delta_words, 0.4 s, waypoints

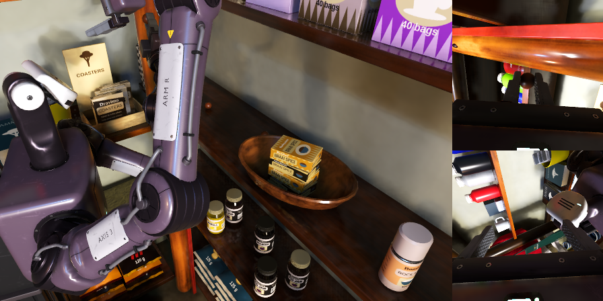R -241 111 602, -78 41 48, 26 90 -34, 110. L -212 245 957, -32 -53 79, -31 84 44, 21. Camera 616, 0 58 81, 100 0 0

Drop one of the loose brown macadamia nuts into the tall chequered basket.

R away 1 L left 121 down 1 away 74 tipnear 5 cw 15 tipright 20 close 21
